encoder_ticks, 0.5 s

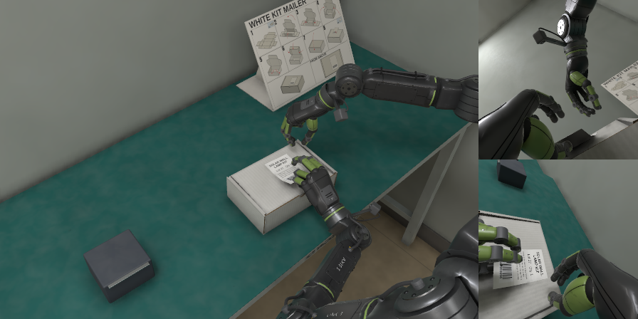R joints 73 28 -75 72 76 -55 -5, 613 -92 130, -1 -1 -100, 70 71 -1, 15, tips 15 32 124, 23 62 125, 7 62 125, -10 40 66, -21 39 60. L joints 33 12 -79 85 -78 -73 106, 537 -25 122, 95 -5 -32, -32 0 -95, 38, tips 15 -17 123, 24 -70 125, 6 -70 125, -10 -40 62, -21 -40 56. Torso joints 429. Base. Camera -11 595 989, 55 -43 -71, -61 -79 0
2876,2371,1193,2866,2917,1423,1993,15,15,32,124,23,62,125,7,62,125,-10,40,66,-21,39,60,2423,2189,1147,3011,1166,1216,3258,38,15,-17,123,24,-70,125,6,-70,125,-10,-40,62,-21,-40,56,429,0,0,2048

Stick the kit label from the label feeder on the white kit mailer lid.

2859,2259,1167,2772,2902,1468,1971,15,15,32,124,23,62,125,7,62,125,-10,41,66,-21,40,60,2422,2191,1148,3018,1167,1216,3252,37,15,-18,124,24,-70,125,6,-70,125,-10,-40,65,-21,-39,60,429,0,0,2048
